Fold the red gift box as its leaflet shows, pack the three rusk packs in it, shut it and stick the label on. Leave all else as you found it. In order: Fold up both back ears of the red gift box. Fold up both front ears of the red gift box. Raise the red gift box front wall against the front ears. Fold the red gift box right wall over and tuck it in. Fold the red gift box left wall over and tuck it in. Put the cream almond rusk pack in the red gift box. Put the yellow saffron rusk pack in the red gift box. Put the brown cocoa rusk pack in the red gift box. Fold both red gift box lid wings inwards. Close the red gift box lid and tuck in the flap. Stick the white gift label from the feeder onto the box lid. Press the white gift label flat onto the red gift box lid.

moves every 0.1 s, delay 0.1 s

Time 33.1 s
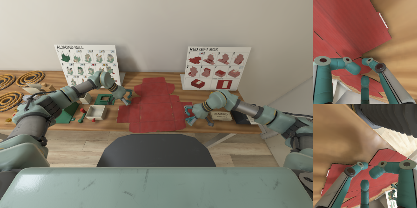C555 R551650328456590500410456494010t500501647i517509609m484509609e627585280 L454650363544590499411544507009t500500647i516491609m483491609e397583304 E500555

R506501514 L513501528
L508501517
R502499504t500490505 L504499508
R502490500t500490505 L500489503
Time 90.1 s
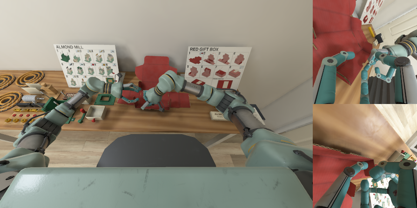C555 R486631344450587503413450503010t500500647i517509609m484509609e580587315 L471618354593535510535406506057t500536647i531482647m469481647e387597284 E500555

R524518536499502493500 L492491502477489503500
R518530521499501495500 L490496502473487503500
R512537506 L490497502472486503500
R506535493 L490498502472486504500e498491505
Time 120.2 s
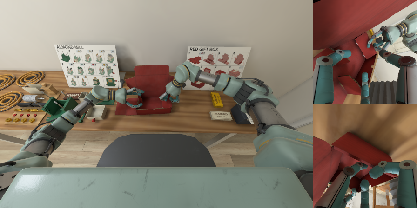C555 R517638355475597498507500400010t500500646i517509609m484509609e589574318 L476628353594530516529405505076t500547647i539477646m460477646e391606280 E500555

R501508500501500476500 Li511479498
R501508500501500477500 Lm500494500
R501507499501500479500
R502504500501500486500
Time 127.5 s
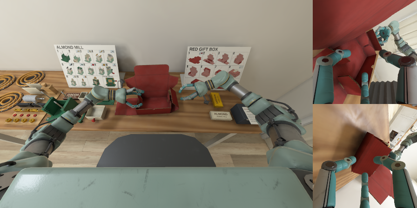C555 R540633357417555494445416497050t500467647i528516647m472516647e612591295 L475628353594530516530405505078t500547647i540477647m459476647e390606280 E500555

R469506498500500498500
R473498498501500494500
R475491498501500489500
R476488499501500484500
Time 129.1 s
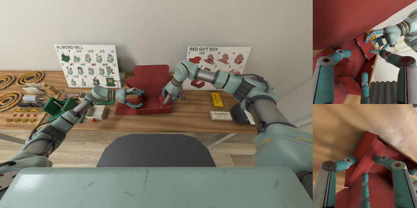C555 R518638355480598498402480494050t500467646i528517647m472517647e587572320 L475628353594530516530405505077t500547647i540477647m460477646e391606280 E500555

R497516500501500484500
R498517500501500489500
R499516500501500493500 Li508478497
R500511499m499499500
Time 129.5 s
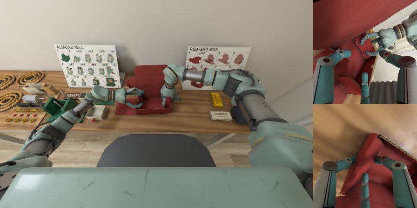C555 R517644356498600500400498493050t500467647i528517647m472517647e578571322 L476628353594530516529405505077t500547647i540477647m460477646e391606280 E500555

Rt500500499
Rt500500499
Li509477498
Lm499495501
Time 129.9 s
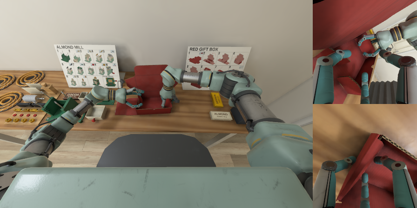C555 R517646355500600500400500494051t500467646i528517647m471517647e578572322 L475628353594530516530405505077t500547647i539477647m459477647e391606280 E500555

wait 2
R501500500 Li510477498m500495500
R502500500
Rm500498500 Lm501495499
Li510477497
Rm501498500
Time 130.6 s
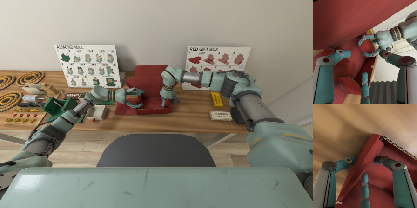C555 R518646355500600500400500494050t500467646i528517647m471517647e578572322 L476628353594530516529405505077t500547647i540477647m460477647e391606280 E500555

Li511477497
Ri500499500
Rt500504500i496497500m505497500
hold
Rt500504500i496497500m505497499
Rt500499500i495497500m505496499
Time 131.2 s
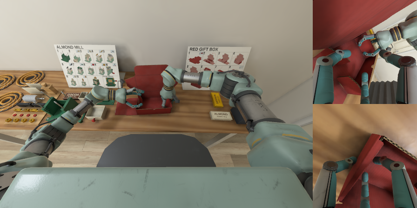C555 R518646355500600500400500494044t500470647i526515647m474515647e578572322 L476628353594530516529405505077t500547647i540477647m460477647e391606280 E500555

Ri495497500m505497500
Ri495497500
Ri495496500m505497500 Li511477498m499495500
Ri495496499m505496499
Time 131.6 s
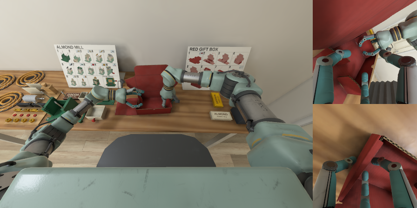C555 R518646355500600500400500494039t500468647i521513648m479513647e578572322 L476628353594530516529405505077t500547647i540477647m460477647e391606280 E500555

Ri494496499m505496499 Li512477498
Ri494496499m505496499
Rm505497500
Ri495496500m504497500
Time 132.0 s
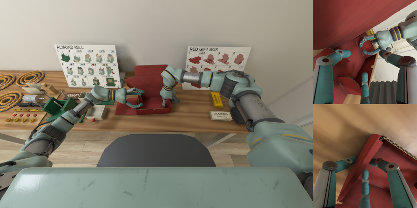C555 R518646355500600500400500494031t500468647i516510647m484510647e578572322 L476628353594530516529405504078t500547647i540477647m460477647e391606280 E500555

Ri495496500m505497500
Ri495496499m505496499
Ri494495499m506496499
Ri493495499m506495499
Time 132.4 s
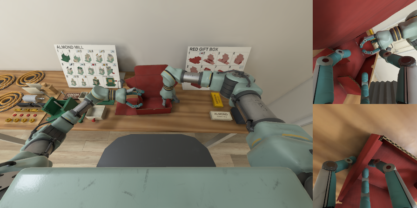C555 R518646355500600500400500494026t500468647i513509648m487509648e578572322 L476628353594530516529405504078t500547647i540477647m460477647e391606280 E500555

hold
Ri493494498m506495499
Ri493494498m506495499 Li511478497
Rm507494498
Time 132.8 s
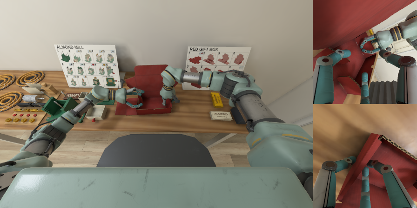C555 R518646355500600500400500493022t500467647i508508649m491508649e578572322 L476628353594530516529404504078t500547647i540477647m460477647e391606280 E500555

Rt500515495i481486486m518487487
Rt500528488i468479470m531480471
Rt500536481i462475457m537476458
Ri464477459m535478461
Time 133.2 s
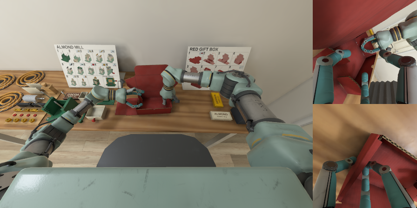C555 R518646355500600500400500494008t500473645i504500645m495501645e578572322 L476628353594530516529405505078t500547647i540477647m459477647e391606280 E500555

Rt500531483i464481461m535482463
Rt500526486i464484463m535485465 Lm499495500
Ri464484464
hold
Li509479498m500495500
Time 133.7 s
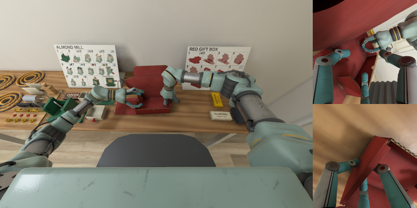C555 R518646355500600500400500494006t500478643i504497644m495497644e578572322 L475628353594530516530405504079t500547647i542476647m459476647e390606280 E500555

Ri464484463
R498498500500499501500
R500498500500499502500
R502498500500500503500 Li508479498
R503498500500500504500 Li508480498
R504498500500500504500
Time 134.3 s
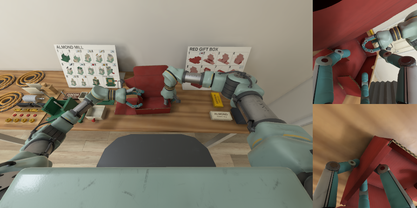C555 R519646355498600500400498493005t500479643i504498644m495498644e580572322 L475628353594530516530405504079t500547647i541476647m459476647e391606280 E500555

R506498500500500504500t500525486 Lm500496499
hold
Ri463483462m536483464 Li508480499m500496500
Rt500524486 Li508480499m500495500
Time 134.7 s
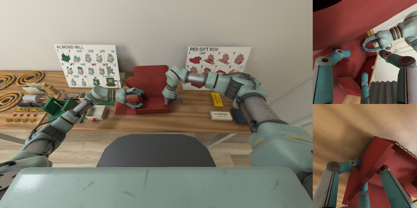C555 R520646355493600500400493493004t500480643i504499645m495499644e583573320 L476628353594530516530405504078t500547647i541476647m460477646e391606280 E500555

Ri463482462 Li507480499
Rm537483463 Lm500495500
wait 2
R504501500500500498500i463481461
R503503500500500495500m537482463 Li507480498
R503505500500500493500
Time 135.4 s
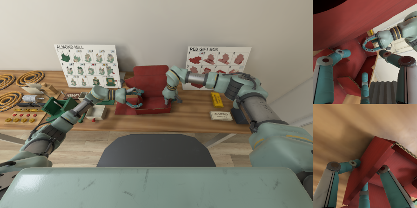C555 R520646355494600500400494493003t500481643i504500645m495500645e583573320 L475628353594530517530405505078t500547647i541476647m460477646e391606280 E500555

R503505500500501493500t500524486
R503506500500501493500
R503508500500500493500
R503509500500500492500 Li507481498
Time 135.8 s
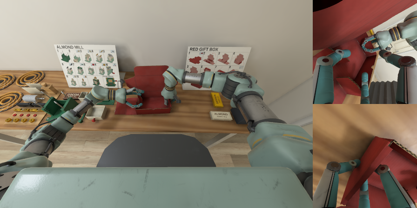C555 R520647356500600500400500493003t500480643i504499645m495500645e580572322 L475628353594530517530405505078t500547647i541476647m460477646e391606280 E500555

R503511500500500492500
hold
Lm499494501
hold
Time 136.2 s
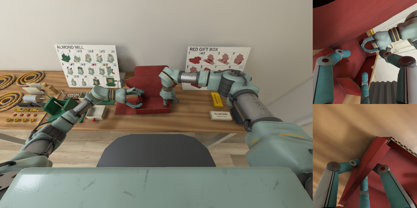C555 R519647356508600501401508493004t500480643i504500645m495500645e575571324 L475628354594530516530405504078t500547647i541476647m460477646e391606281 E500555

hold
hold
Li506482498m500495499
R504507500500500500500t500513494i478489484m521489485
R505504500499500503500t500501500i499500500m501500500
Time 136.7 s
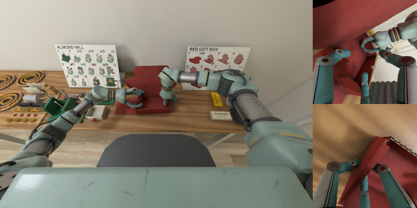C555 R519647356508600501401508493004t500480643i504500645m495500645e575571324 L475628354594530516530405505078t500547647i541476647m460477647e391606281 E500555

R505501500499500505500t500499500i501501500m499501500 Li506482498
R505497500499500506500t500497500i502501499m498501499
R503495499500500505500t500496500i502500499m498500499
R503495499t500490502i510505500m490505500
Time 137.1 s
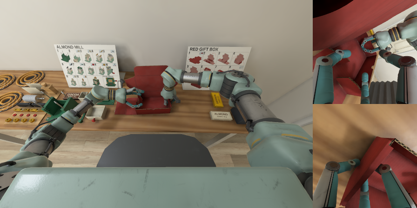C555 R520647356501600500400501493011t500477644i507503646m492503646e579572322 L475628353594530516530405505077t500547647i540477646m459477647e391606280 E500555

R502489499t500483502i525514499m477514500 Li507481499
R501477499t500487502i527516498m474516499
R500464500t500494501i517511500m485510500
R500458500t500501501i504503501m496503501 Li508481499
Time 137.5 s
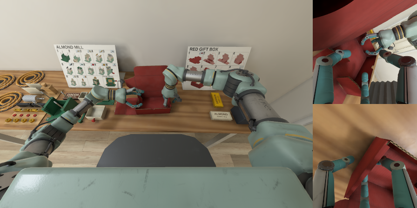C555 R520642355501600500400501493054t500462646i529516645m471516645e580570322 L475628353594530516530405505077t500547647i540477646m459477647e391606280 E500555

R502460500499500503500t500504500m502500501
R504467500499500508500t500505501i497499501m503499501
R509478499498500515500t500503500 Lm500494499
R513488500498500521500
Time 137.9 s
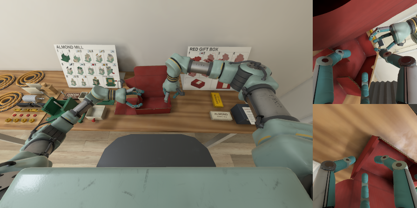C555 R521628355492600499401492493051t500467647i529517647m471517647e587563321 L475628353594530516530405505077t500547647i540477646m460477647e391606280 E500555

R517496499498500526500 Lm499494500
R518499500498500528500 Li508481499
R515499500499501524500
R509499500 Lm498494500
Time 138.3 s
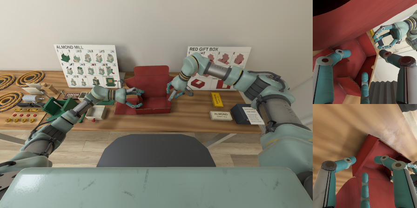C555 R526627355462593497408462494051t500467646i529517647m472516647e602571312 L475628353594530516530405505078t500547647i541476647m460477647e390606280 E500555

hold
Li507482499
hold
hold
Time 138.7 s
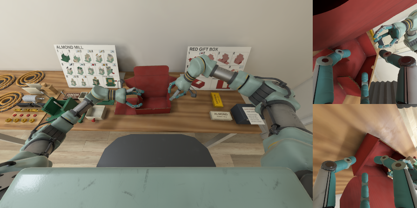C555 R526627355458591497410458494051t500467646i529517647m472516647e604573310 L475628353594530516530405505078t500547647i541476647m460476647e390606280 E500555

Li507482499m498494500
Rt500501500
Rt500510502i497499502m502499502
Rt500530501i495499506m504498506 Li506482499
Rt500548494i488497507m509494507
